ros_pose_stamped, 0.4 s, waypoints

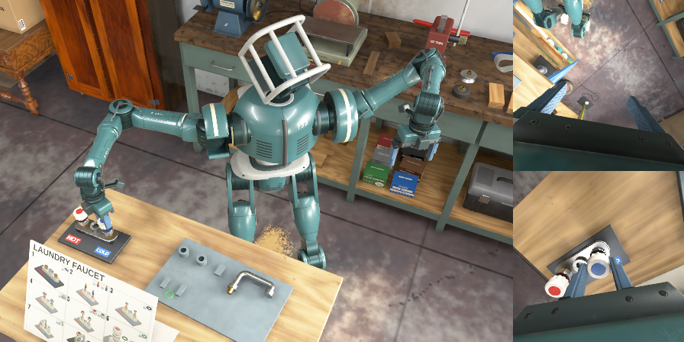R 207 -610 112, -1 0 -100, 81 58 -1, 40. L 310 354 325, 0 0 -100, 0 100 0, 110. Base. Camera 1277 -284 1384, -68 12 -72, 17 98 -1
right_pose: {position: {x: 0.2068, y: -0.6098, z: 0.1117}, orientation: {x: -0.458, y: -0.889, z: 0.001, w: 0.005}}
right_gripper: {position: 0.0405}
left_pose: {position: {x: 0.3098, y: 0.3544, z: 0.3246}, orientation: {x: -0.001, y: 1.000, z: 0.000, w: 0.001}}
left_gripper: {position: 0.1100}
base: {forward: 0.0000, left: 0.0000, turn_left: 0.000}

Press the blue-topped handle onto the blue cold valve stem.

right_pose: {position: {x: 0.2067, y: -0.6100, z: 0.1009}, orientation: {x: -0.458, y: -0.889, z: 0.000, w: 0.004}}
right_gripper: {position: 0.0013}
left_pose: {position: {x: 0.3101, y: 0.3539, z: 0.3246}, orientation: {x: 0.000, y: 1.000, z: 0.000, w: 0.000}}
base: {forward: -0.0001, left: -0.0001, turn_left: 0.000}
